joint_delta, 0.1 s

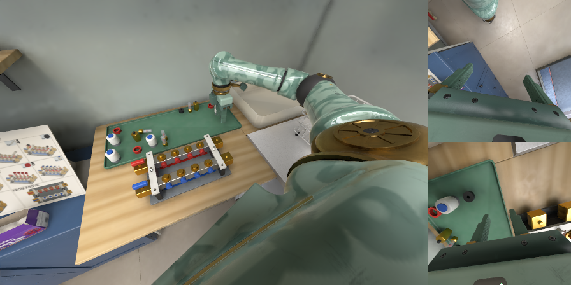R joints 64 64 -59 95 118 -118 -2, 460 -406 996, -3 0 -100, -93 37 3, 43. L joints 88 120 -68 137 -118 121 -172, 204 463 1123, 1 1 -100, -50 87 0, 110. Torso joints 378. Base. Head -42 50. Camera 109 -51 1410, 48 -43 -77, -67 -74 0

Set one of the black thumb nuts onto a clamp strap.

R486467540404465487215500 B500500500
